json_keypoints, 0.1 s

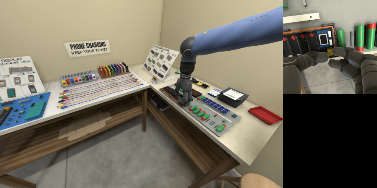R 710 -30 31, -4 -9 -99, -76 -65 9, 3, tips 0 -14 159, 15 14 162, -15 8 158. Camera 137 30 474, 74 31 -60, 38 -92 0
{"arm": {"points": [715.3, -19.6, 150.6, 718.5, -23.1, 30.2, 701.3, -37.7, 32.2], "thumb": [0.0, -14.2, 158.8], "index": [15.2, 14.4, 161.6], "middle": [-15.2, 7.5, 158.4]}}

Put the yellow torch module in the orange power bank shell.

{"arm": {"points": [715.7, -19.3, 150.3, 719.1, -22.7, 29.9, 701.8, -37.4, 32.0], "thumb": [0.0, -15.2, 158.8], "index": [15.2, 15.4, 161.6], "middle": [-15.2, 8.5, 158.4]}}
